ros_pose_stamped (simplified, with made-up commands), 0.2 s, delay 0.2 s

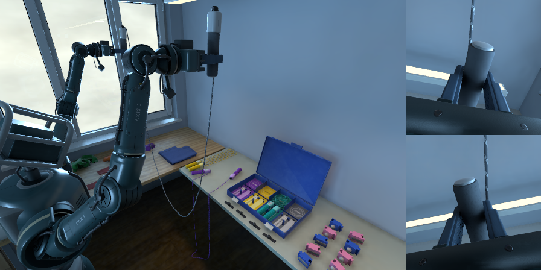R 531 -354 1006, 100 1 -4, -1 100 -1, 30. L 528 374 994, 100 4 -7, -4 100 -1, 30. Base. Camera 147 -811 1064, 54 72 -44, 79 -61 -1
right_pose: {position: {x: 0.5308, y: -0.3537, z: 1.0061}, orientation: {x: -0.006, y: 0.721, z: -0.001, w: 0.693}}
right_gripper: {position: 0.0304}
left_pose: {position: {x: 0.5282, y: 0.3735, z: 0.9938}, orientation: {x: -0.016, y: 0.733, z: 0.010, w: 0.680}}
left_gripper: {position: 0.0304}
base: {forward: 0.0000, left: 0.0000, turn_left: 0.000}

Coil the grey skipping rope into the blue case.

right_pose: {position: {x: 0.5295, y: -0.3538, z: 1.0067}, orientation: {x: -0.005, y: 0.720, z: 0.000, w: 0.694}}
right_gripper: {position: 0.0003}
left_pose: {position: {x: 0.5349, y: 0.3679, z: 1.0040}, orientation: {x: -0.005, y: 0.724, z: 0.003, w: 0.690}}
left_gripper: {position: 0.0004}
base: {forward: 0.0002, left: 0.0001, turn_left: 0.000}
